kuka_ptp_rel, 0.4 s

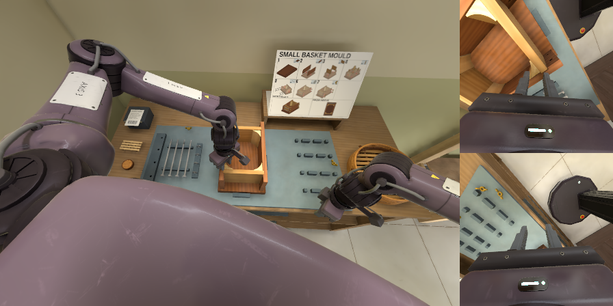R joints 80 53 -107 117 -70 -17 77, 363 -207 204, -1 -1 -100, -97 26 0, 38. L joints 83 43 -114 110 -65 -14 -136, 386 172 184, -1 0 -100, -93 36 1, 28. Torso joints 928. Base. Head 25 60. Camera 117 27 821, 44 21 -87, 42 -91 0

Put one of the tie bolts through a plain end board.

R: PTP_REL {A1 -0.11, A2 -0.07, A3 -0.05, A4 -0.20, A5 0.14, A6 -0.03, A7 -0.15}
L: PTP_REL {A1 0.56, A2 11.47, A3 1.35, A4 7.93, A5 -2.00, A6 -3.94, A7 19.93}
SET_torso({t1 0.9})
